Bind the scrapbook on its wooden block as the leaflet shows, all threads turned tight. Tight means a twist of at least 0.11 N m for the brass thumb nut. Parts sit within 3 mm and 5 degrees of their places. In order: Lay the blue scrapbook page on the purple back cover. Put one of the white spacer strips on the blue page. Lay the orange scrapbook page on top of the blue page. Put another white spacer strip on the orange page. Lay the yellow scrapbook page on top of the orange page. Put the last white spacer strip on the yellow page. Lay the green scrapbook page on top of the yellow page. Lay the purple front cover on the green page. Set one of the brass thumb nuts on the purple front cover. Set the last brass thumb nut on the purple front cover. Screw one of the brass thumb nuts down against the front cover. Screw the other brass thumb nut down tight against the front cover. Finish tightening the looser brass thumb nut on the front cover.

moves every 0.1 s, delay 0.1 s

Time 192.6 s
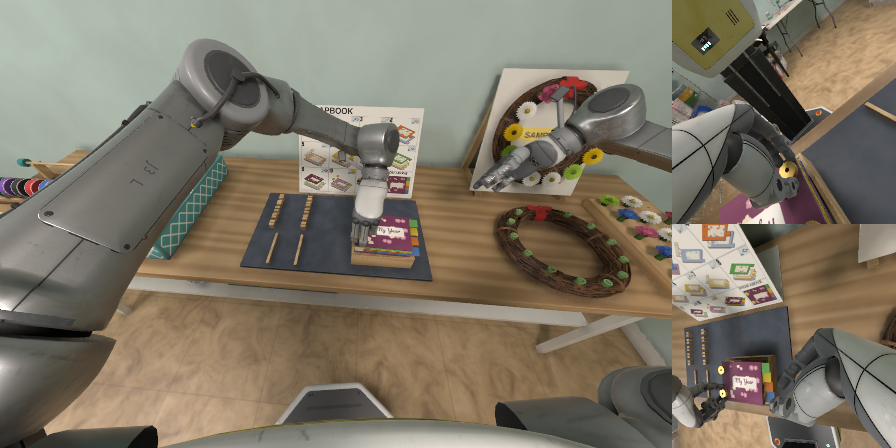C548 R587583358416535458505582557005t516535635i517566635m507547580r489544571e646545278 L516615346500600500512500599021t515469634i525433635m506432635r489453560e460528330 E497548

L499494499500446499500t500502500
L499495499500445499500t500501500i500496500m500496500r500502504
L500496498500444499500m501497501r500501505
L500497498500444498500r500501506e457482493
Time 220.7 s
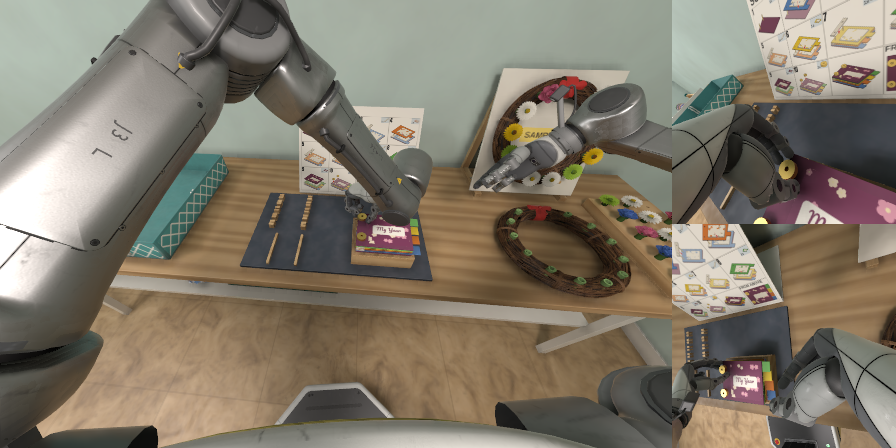C548 R587583358416535458505582557005t516535635i517566635m507547580r489544571e646545278 L519616364500600500570500429028t515472634i525428636m507427635r489457571e472509321 E497548

hold
L499500499t501496500i500504500m500503500
L499500499501501500500t501494500i500506500m500505500
L499499499501502500500m500505500
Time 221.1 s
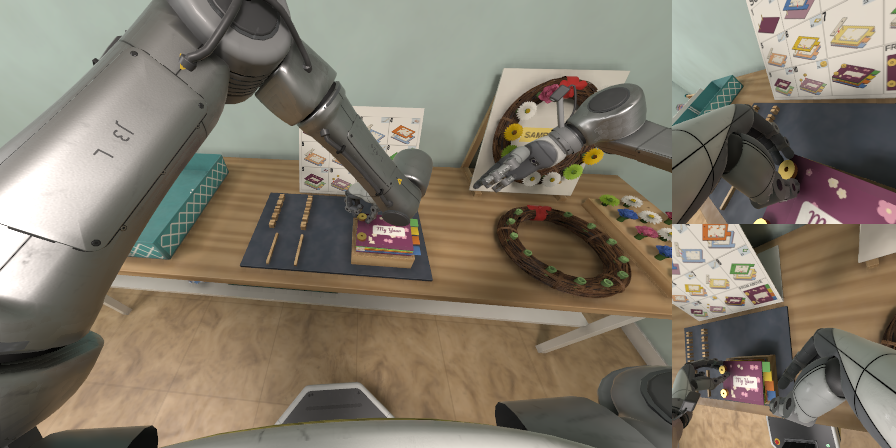C548 R587583358416535458505582557005t516535635i517566635m507547580r489544571e646545278 L519617364500600500570500429024t515470634i525430636m507429635r489457571e472509321 E497548

L498499499500503500500t501495500i500506500m500505500
L498500499500508500500t500498500i500502500m500501500
L499500499500516500500t501491497i499504498m500503498r500500499e484503507
L499500499500532500500t502483495i499507497m500506497r500500497e468503511
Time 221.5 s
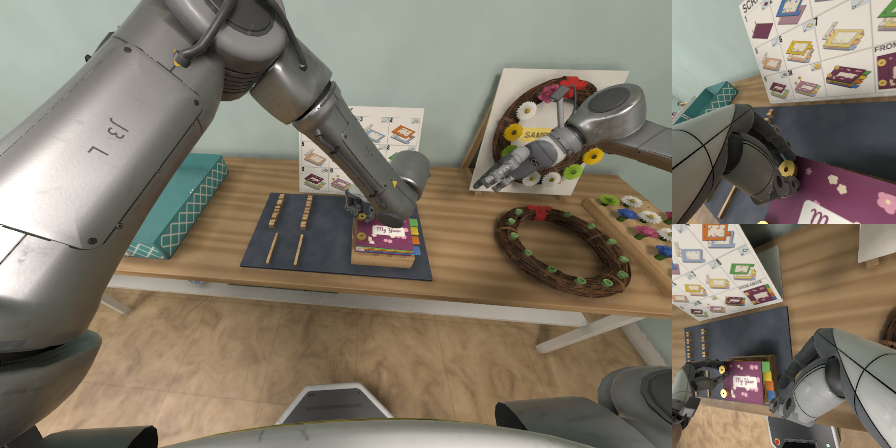C548 R587583358416535458505582557005t516535635i517566635m507547580r489544571e646545278 L519617364500600500563500422020t515468635i526434636m507432636r489457571e471508321 E497548

L498500499500547500500t502479493i498510496m499509496
L497499499500554499500t502480493i499509497r500500497
L498499499500555499500t502479493m500509496r500500497e448502508
L498499499500555499500t502480493r500500497
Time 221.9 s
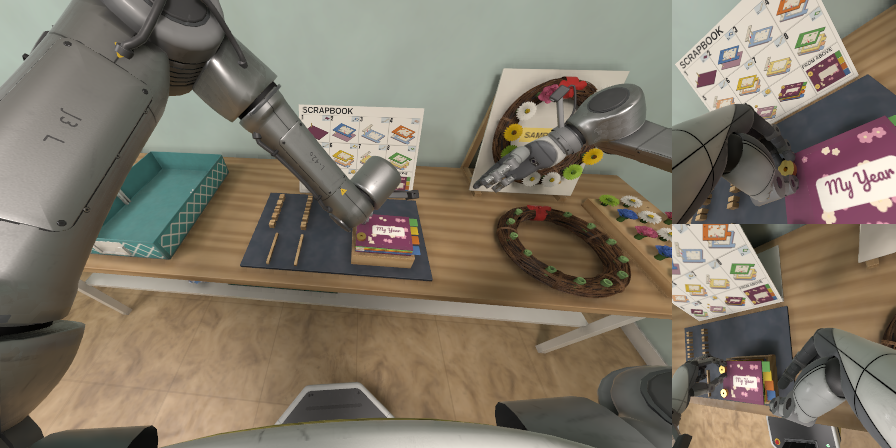C548 R587583358416535458505582557005t516535635i517566635m507547580r489544571e646545278 L520617364500600500500500400017t516467634i526435635m506433635r489457567e455508326 E497548

L498499499500556499500t502480493r500500497e452509505
L498499499500556499500t502480493r500499497
L498499499500556499500t502480493r500499497
L498499500499556499500t502480494r500499497
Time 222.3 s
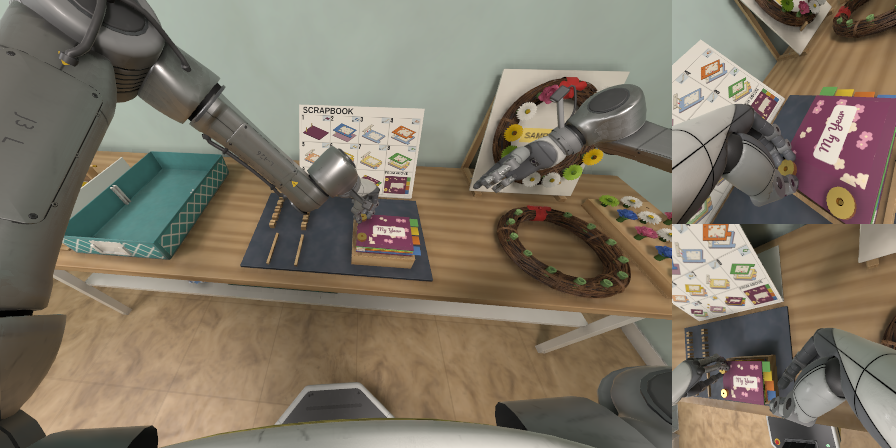C548 R587583358416535458505582557005t516535635i517566635m507547580r489544571e647545278 L520617364500600501427500432017t516466634i526435635m507432635r489456563e436510327 E497548

L498499500499556499500t502480494r500499498e507508503
L498499500500556500500t502480494
L498499500500555500500t502480494m499509497r500498499
L499499499499555500500t502480493e525534511
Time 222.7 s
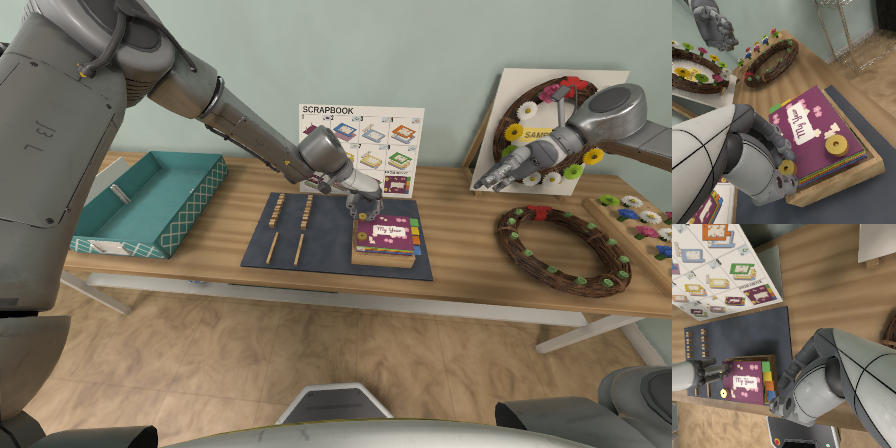C548 R587583358416535458505582557005t516535635i517566635m507547580r489544571e647545278 L519616364500600501400500508017t516466634i526435635m507433635r489455561e436513328 E497548

L499499499499556500500t502480493e527548513
L499500500499555501500t502480493e535551509
L500499500500555501500t502480493e543553505
L499500499500556501500t501480494i498509497
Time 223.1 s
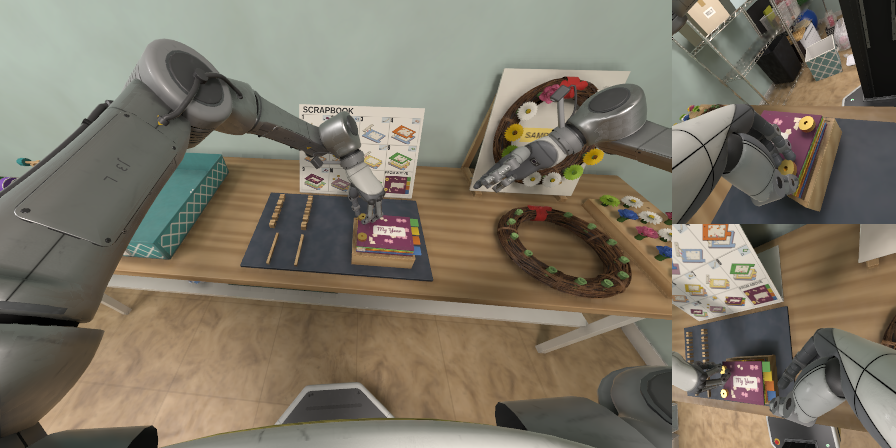C548 R587583358416535458506582557005t516535635i517566635m507547580r489544571e647545277 L519617364501600501438500579016t516466634i526435635m507433635r489453560e447528332 E497548

L499500499499555501500t502480493
L500500499500555501500t501481494
L500500498500552501500t501481494
L500499498500533502500t501481494m500510496e534522488
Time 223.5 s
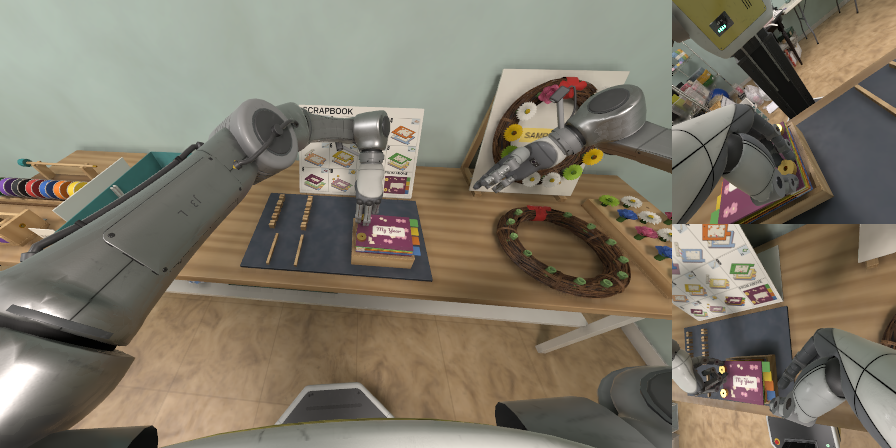C548 R587583358416535458505582557005t516535635i517566635m507547580r489544571e646545278 L519617364501600500514500599016t516466634i526434635m507432635r489453560e468544330 E497548

Re499503504 L499499497500513501500t501481494
Lt501481494
Lt501481494
Lt501481494
